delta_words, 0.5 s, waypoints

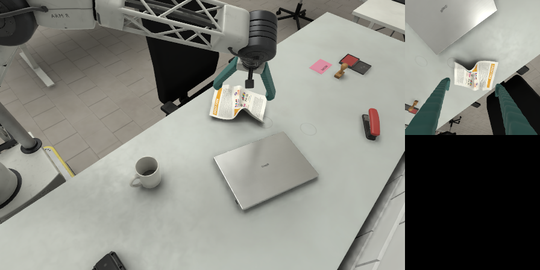R 192 642 731, 13 84 52, -97 -1 25, 190. Camera 1535, 3 79 61, 100 -4 0

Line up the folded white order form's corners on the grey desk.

R left 2 up 7 near 14 tipnear 22 tipleft 5
